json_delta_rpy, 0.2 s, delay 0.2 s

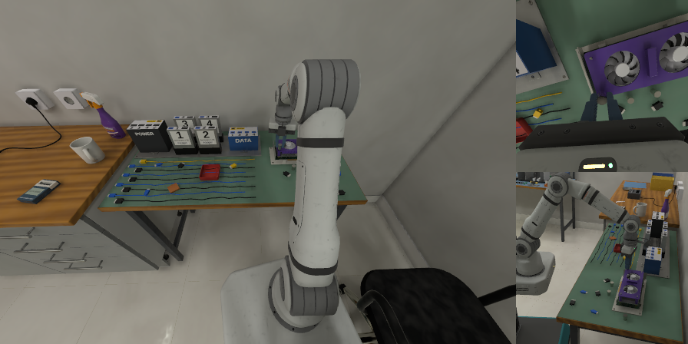R 602 -124 100, 0 0 -100, -39 -92 0, 17. Camera 2 131 590, 67 -17 -72, -24 -97 0

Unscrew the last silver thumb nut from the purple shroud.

{"arm": {"position": {"x": -4.4, "y": 2.2, "z": 20.8}, "rotation": {"roll": 0.0, "pitch": 0.0, "yaw": -10.4}, "grip": 0.00}}
